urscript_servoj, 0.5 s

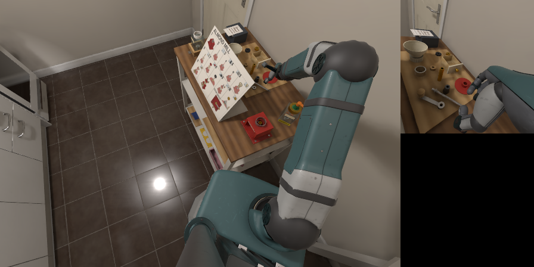R joints -9 50 91 -2 29, 717 131 1018, 7 30 -95, 97 -24 0, 16, tips 16 24 106, 17 67 107, 6 44 74. Torso joints 797. Base. Head 24 66. Camera -5 197 1725, 37 16 -91, 40 -92 0
servoj([-0.1525, 0.8809, 1.5926, -0.0370, 0.4975])
rq_move(211)
set_thumb([0.016, 0.024, 0.106])
set_index([0.017, 0.067, 0.107])
set_middle([0.006, 0.044, 0.074])
set_torso([0.797])
set_base([0.000, 0.000, 0.0000])
set_head([0.4143, 1.1495])

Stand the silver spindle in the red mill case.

servoj([-0.1546, 1.1856, 1.2459, -0.0008, 0.4802])
rq_move(226)
set_thumb([0.017, 0.028, 0.106])
set_index([0.017, 0.065, 0.107])
set_middle([0.006, 0.044, 0.073])
set_base([0.000, 0.000, -0.0001])
